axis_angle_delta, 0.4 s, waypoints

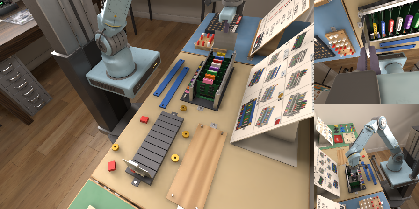R 527 169 203, 0 1 -100, -1 -100 -1, 7. Base. Camera 629 -546 567, -37 53 -76, 88 46 -11

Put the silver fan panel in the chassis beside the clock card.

position: 0.0 -0.1 -5.5; rotation: 0.07 1.00 0.00 0.7; gripper: 0.0
